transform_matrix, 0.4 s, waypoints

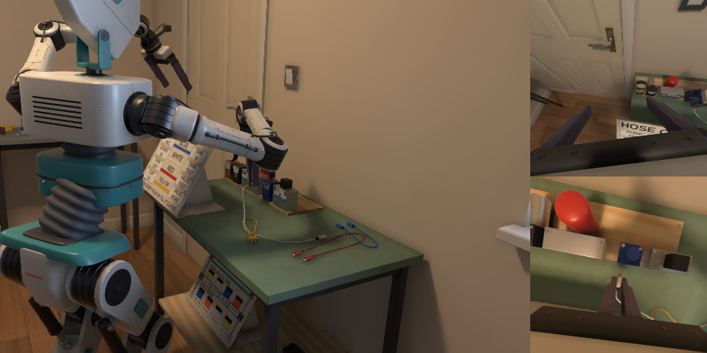R 493 -303 81, 9 -7 -99, -53 -85 1, 11. L 574 75 381, 58 -18 -80, -30 -95 0, 128. Base. Camera -953 -974 551, 88 38 -27, 41 -91 5
right matrix: 0.844 -0.528 0.094 0.493 -0.523 -0.849 -0.073 -0.303 0.118 0.012 -0.993 0.081; gripper: 0.011
left matrix: 0.758 -0.300 0.579 0.574 -0.239 -0.954 -0.180 0.075 0.606 -0.002 -0.795 0.381; gripper: 0.128
base: 0.000 0.000 0.000

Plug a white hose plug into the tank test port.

right matrix: 0.843 -0.528 0.102 0.542 -0.524 -0.849 -0.068 -0.232 0.122 0.004 -0.992 0.061; gripper: 0.000
left matrix: 0.761 -0.292 0.579 0.574 -0.233 -0.956 -0.176 0.075 0.605 -0.001 -0.796 0.382
